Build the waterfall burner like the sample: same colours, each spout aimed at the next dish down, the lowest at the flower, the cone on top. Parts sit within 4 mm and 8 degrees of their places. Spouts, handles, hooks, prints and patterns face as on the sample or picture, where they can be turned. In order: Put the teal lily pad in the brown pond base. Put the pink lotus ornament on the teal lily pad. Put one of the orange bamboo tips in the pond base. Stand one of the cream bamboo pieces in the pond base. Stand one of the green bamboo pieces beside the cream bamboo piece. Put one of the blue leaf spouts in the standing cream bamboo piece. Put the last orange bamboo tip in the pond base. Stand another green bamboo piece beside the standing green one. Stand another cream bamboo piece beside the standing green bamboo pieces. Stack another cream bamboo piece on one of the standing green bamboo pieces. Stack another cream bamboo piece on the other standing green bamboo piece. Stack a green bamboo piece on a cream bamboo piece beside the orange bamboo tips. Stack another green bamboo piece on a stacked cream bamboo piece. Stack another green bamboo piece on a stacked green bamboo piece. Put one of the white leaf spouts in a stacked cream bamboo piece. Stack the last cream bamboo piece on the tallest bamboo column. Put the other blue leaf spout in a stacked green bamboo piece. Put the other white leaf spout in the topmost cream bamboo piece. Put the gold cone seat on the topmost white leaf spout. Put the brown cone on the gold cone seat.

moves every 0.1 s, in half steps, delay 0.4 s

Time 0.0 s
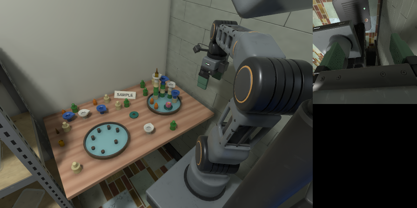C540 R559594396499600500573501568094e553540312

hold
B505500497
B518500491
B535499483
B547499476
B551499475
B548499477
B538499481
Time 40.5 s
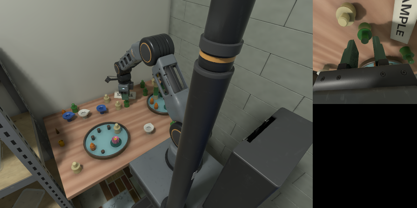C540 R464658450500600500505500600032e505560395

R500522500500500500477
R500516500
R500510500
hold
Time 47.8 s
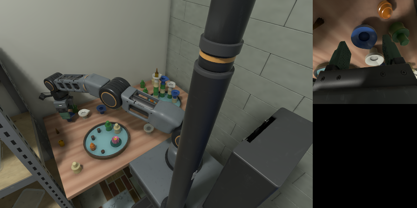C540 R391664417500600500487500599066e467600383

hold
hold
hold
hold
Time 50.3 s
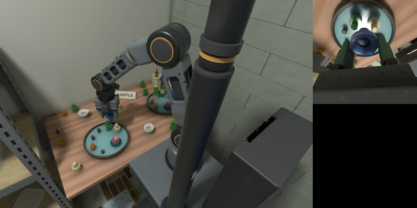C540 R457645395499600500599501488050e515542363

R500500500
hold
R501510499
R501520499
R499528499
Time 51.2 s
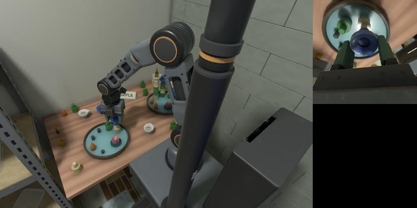C540 R459649394500600499599500483050e514542364

R500514500
hold
R500504500
hold
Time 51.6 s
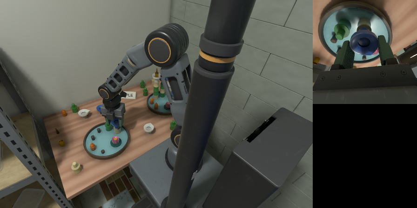C540 R459655394500600499599500483050e511544366

hold
R500500500500498500510
R500498500
hold
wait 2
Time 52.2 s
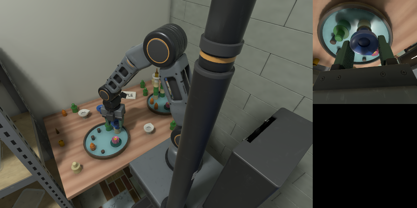C540 R459655394500600500599500484050e510544366

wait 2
R500478500
R496458502501500501478
R481448510504496501500
R460454518506488500500
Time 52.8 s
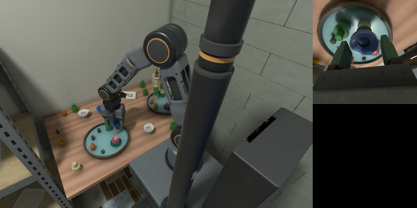C540 R459655394500600500599500484060e511544366

R435480528508482497500
R414502537513476498500
R405516541516470500500
R403518543517466502500
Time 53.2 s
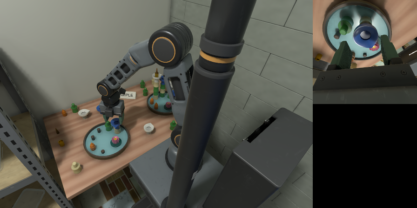C540 R457647395500600502599501486060e514542364

R403518543519464503500
R402518542520462504500
R401518543520462504500
R399518542520462507500
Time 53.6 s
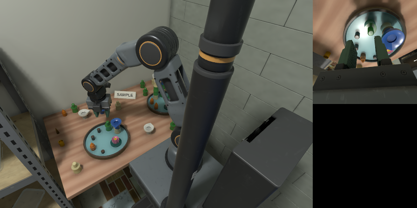C540 R439647402500599510600500505038e500549368

R399518542519460509500
R399518542518462510500
R401518543516464509500
R400518540515468510500
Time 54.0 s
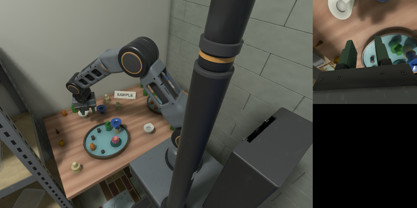C540 R418651411493597523595500531038e487559372

R406518537513472509500
R417518534509478508500
R438518525506484505500
R459514517504490504500
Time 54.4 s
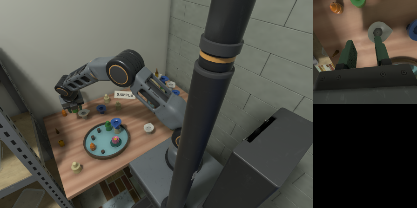C540 R398654419480593530583500555038e477573376

R479508508
hold
hold
hold
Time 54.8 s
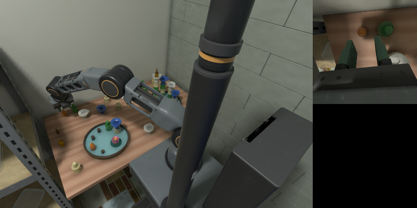C540 R382658425472590532575500566038e470587379

R501506499
R501516499
R501526499
R500532500
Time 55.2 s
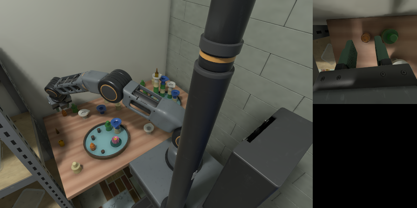C540 R380659426471590532574500567038e470588379

R500532500
R500532500
R500534500
R500532500500500500477
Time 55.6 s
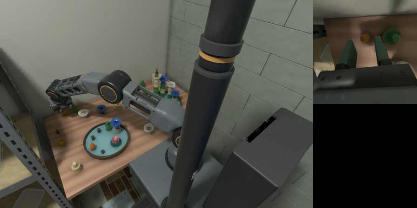C540 R381664426471590532574500567038e469590379

R500522500
R500510500
hold
hold
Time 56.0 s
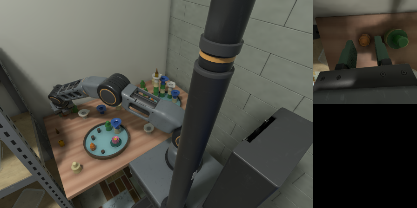C540 R381671426471590532574500567038e468594380

hold
hold
hold
hold
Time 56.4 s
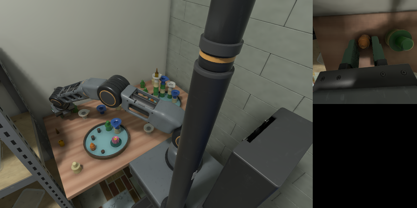C540 R380672426471590532574500567023e467594380

R503480497500498500490
R509460492500496500500
R528450474500486500500
R551456454500474500500
R567464439500464500500
R575472433500456500500
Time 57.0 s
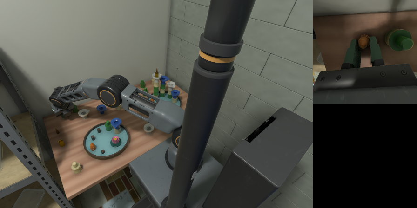C540 R381669425470590532574500568022e469591379

R576478429499450499500
R578478427499446499500
R578478427499444499500
R579478428500440500500
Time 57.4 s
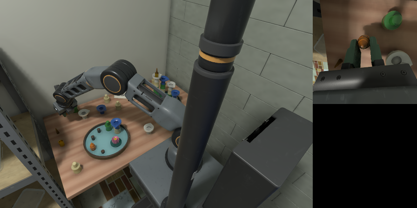C540 R392661415464590526558500581022e479570375

R579476428500438500500
R579476428499436499500
R579476428499436499500
R580478427500438500500
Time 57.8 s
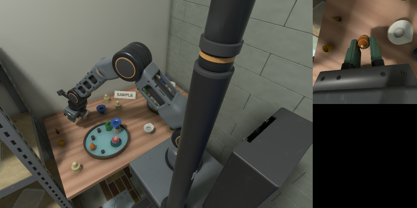C540 R409656400457590510523500597022e492555370

R580478427500440500500
R580482427499442499500
R578498430499448499500
R574516434499452499500
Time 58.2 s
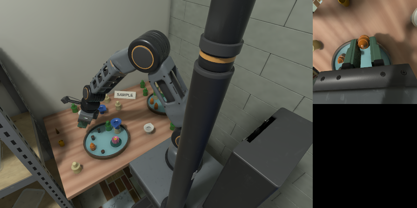C540 R426651386457590491479500598022e505546365

R554542451500460500500
R535560469500468500500
R516560485499478499500
R505544494499488499500
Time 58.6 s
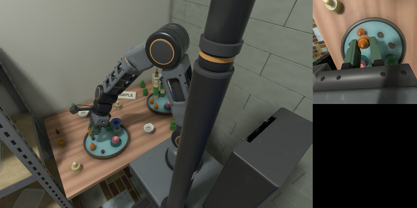C540 R443649371463590475443500582022e514542361

R501524499
R500508500501498501500
hold
hold
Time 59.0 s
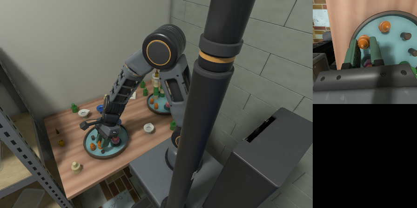C540 R449660365470590468428500569022e507545364

R500506503
R500514506
R500518506
R500518503
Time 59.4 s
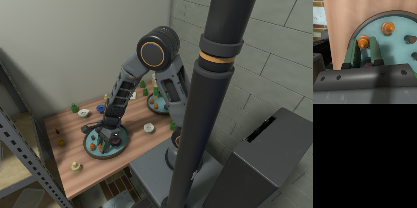C540 R449662365470590468427500568022e506545364

R500518500
R500516500
R500514500
R500512500
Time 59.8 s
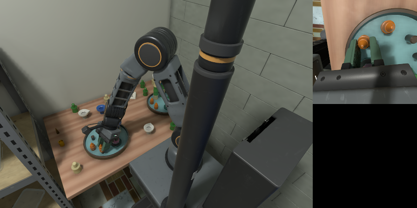C540 R449665366470590468427500568022e503547366

hold
hold
R500502500501500499511
R500500500
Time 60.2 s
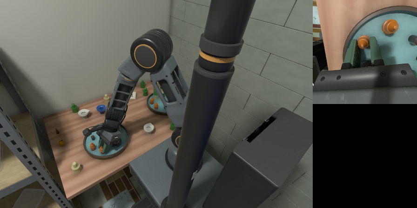C540 R449668366470590468427500568022e501548367

hold
R500498500
hold
hold
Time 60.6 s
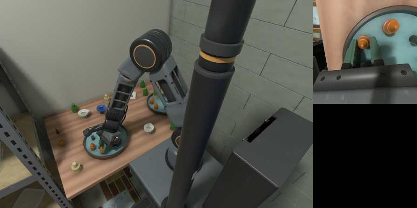C540 R449668366470590467427500568022e501548367

R500500500
hold
hold
R500480500
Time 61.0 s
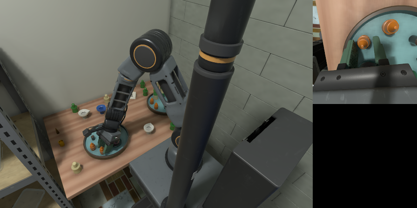C540 R449668366470590468427500568033e501548366

R501456501
R504432504500502500500
R512424508501506499500
R534436525505518494500
R559456544508534488500
R576480559510550482500
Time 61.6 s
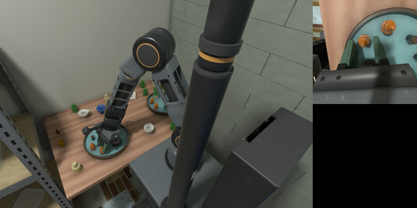C540 R450662366470590468427500568033e508545364

R583498563513560479500
R583508563513564477500
R577510558508564475500
R574510555505566473500
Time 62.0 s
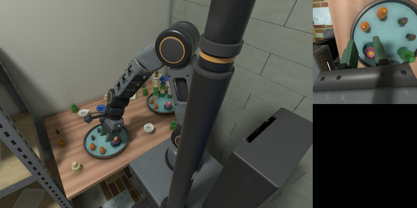C540 R458650373470592477439500580033e524539358

R575510551503564473500
R575510548500564473500
R575510548497564473500
R578510548494566473500
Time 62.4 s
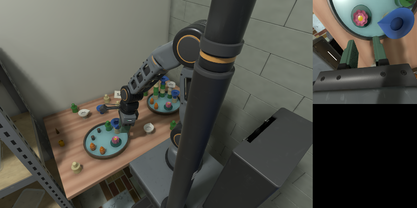C540 R474651385480598495481501598033e530538356

R582508546491566474500
R586508541489564477500
R592510541486564477500
R597510535485558481500
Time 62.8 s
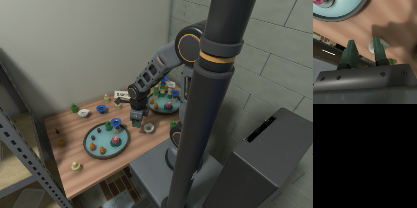C540 R490653395498600500527501596033e530538358

R602510526486550485500
R601510512491532489500
R592510501
R571512496
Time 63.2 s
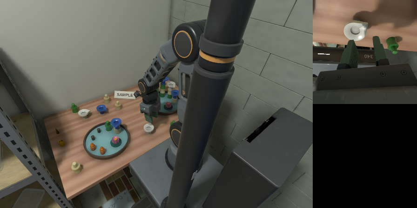C540 R508654404512599489567501575033e530539365

R548512494499500499500
R523510499
hold
hold
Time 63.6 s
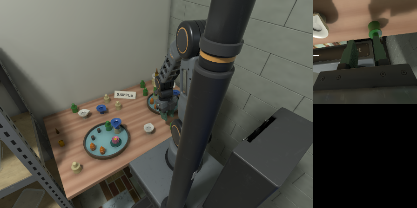C540 R527656407514597481580500560033e533540367

R500500500
hold
R501508499
R501518496
